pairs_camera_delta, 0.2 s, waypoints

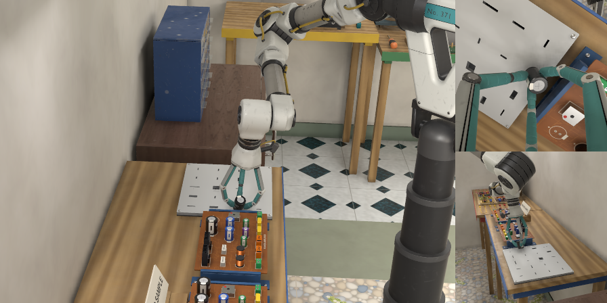R 31 136 1947, -11 77 62, -5 62 -78, 21, tips 0 -11 196, 18 11 199, -15 10 199. Base. Camera 1033, 2 -89 -45

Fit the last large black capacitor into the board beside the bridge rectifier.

position x=+4 y=-4 z=+0 rotation rx=-3.3 ry=-4.4 rz=+5.2 grip=+32 thumb thumb_x=+0 thumb_y=+33 thumb_z=-15 index index_x=-51 index_y=-30 index_z=-31 middle middle_x=+49 middle_y=-28 middle_z=-29 | base forward=+0 left=+0 turn_left=+0.0
